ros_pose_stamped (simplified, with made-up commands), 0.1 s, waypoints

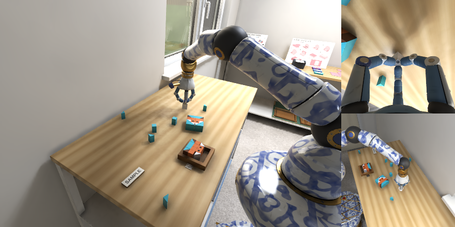R 581 -300 42, 1 0 -100, 49 -87 1, 12, tips 0 -15 132, 13 7 133, -11 7 133. Base. Camera 247 479 489, 40 -75 -52, -87 -50 5
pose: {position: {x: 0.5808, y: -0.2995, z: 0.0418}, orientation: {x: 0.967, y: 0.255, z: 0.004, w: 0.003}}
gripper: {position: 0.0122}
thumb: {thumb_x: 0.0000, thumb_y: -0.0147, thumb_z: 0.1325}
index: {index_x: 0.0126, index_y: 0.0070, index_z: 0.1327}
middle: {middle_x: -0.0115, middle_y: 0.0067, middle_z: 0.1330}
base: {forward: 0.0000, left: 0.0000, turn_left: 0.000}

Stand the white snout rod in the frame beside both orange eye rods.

pose: {position: {x: 0.5612, y: -0.2734, z: 0.0552}, orientation: {x: 0.939, y: 0.344, z: 0.003, w: 0.001}}
gripper: {position: 0.0000}
thumb: {thumb_x: 0.0000, thumb_y: -0.0136, thumb_z: 0.1322}
index: {index_x: 0.0112, index_y: 0.0063, index_z: 0.1316}
middle: {middle_x: -0.0089, middle_y: 0.0052, middle_z: 0.1312}
base: {forward: 0.0000, left: 0.0003, turn_left: 0.000}
